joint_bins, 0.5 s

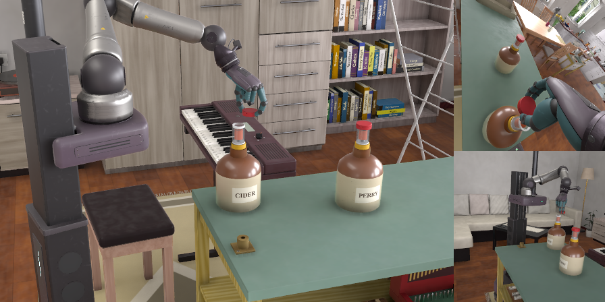R joints -69 67 -83 114 56 40 26, 504 -9 302, 0 0 -100, 52 -85 0, 37, tips 15 22 124, 23 74 125, 5 74 125, -10 43 56, -22 42 50. Torso joints 846. Base. Camera -494 -1529 927, 48 79 -38, 86 -52 0

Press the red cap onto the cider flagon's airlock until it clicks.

114 124 125 145 127 124 130 60 128 128 128 128 128 128 128 128 128 128 128 128 128 128 128 128 128 128 128
